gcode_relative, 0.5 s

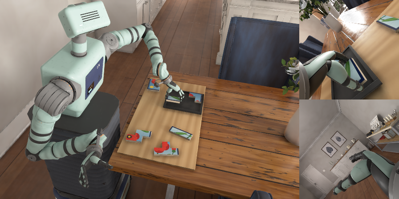R 299 -409 983, 83 -54 13, -54 -84 2, 81, tips 13 -10 103, 18 89 104, 3 90 105. L 453 278 829, 0 1 -100, -100 -4 0, 73, tips 13 4 104, 18 -81 105, 3 -82 105. Base. Camera 572 -854 1733, -18 76 -63, 97 25 3

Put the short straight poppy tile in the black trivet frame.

T1 G91 G1 X0.2 Y-0.4 Z-0.2
T2 G91 G1 X-0.7 Y-4.1 Z-6.3 A-0.1 B0.0 C-1.2 S58.3
